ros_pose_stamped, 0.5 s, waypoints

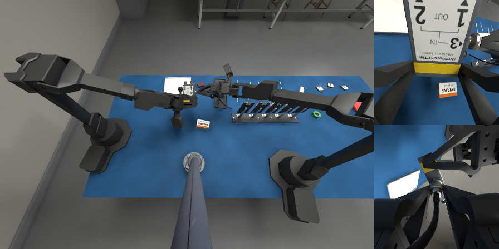R 305 32 182, 9 93 -35, -48 35 81, 19. L 277 77 135, 61 -33 -72, -8 -93 35, 60. Camera -99 12 647, 43 9 -90, 20 -98 0
right_pose: {position: {x: 0.3053, y: 0.0322, z: 0.1818}, orientation: {x: -0.177, y: 0.801, z: 0.544, w: 0.178}}
right_gripper: {position: 0.0192}
left_pose: {position: {x: 0.2767, y: 0.0771, z: 0.1350}, orientation: {x: 0.927, y: 0.022, z: 0.326, w: 0.183}}
left_gripper: {position: 0.0596}

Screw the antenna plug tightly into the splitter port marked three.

right_pose: {position: {x: 0.3056, y: 0.0311, z: 0.1799}, orientation: {x: 0.217, y: 0.793, z: 0.561, w: -0.096}}
right_gripper: {position: 0.0152}
left_pose: {position: {x: 0.2770, y: 0.0768, z: 0.1356}, orientation: {x: 0.927, y: 0.021, z: 0.327, w: 0.183}}
left_gripper: {position: 0.0548}
